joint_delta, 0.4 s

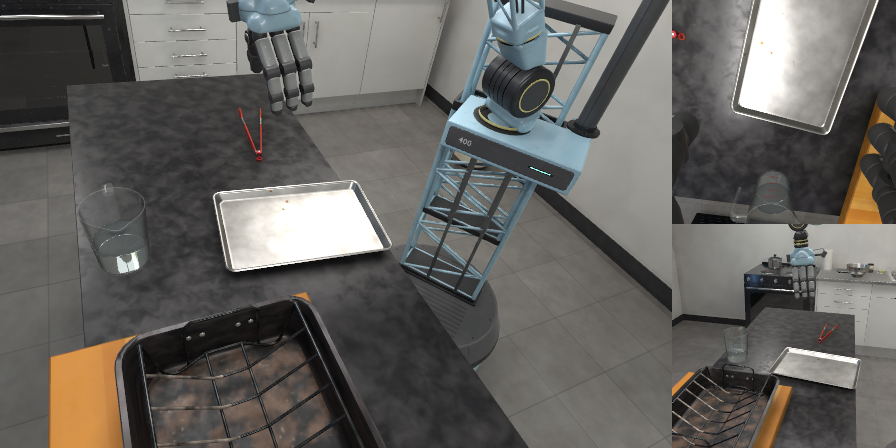R joints 36 26 5 79 -2 82 -92, 627 -370 1272, -12 7 -99, 48 87 0, 135, tips 0 -80 178, 30 79 179, 0 79 179, -30 79 179. Torso joints 561. Camera 1301 108 1659, -68 -30 -67, -50 85 13

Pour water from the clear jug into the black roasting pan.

R501570472419541569625505t500497498i500502499m500502499r500502499
